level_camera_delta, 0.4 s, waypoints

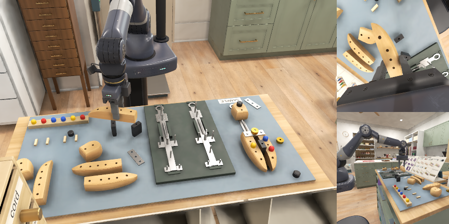R -159 615 733, -1 100 0, 18 0 98, 37. Base. Camera 766, 1 64 77, 100 -1 0

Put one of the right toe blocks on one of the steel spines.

R567500465501397500493 B500500500
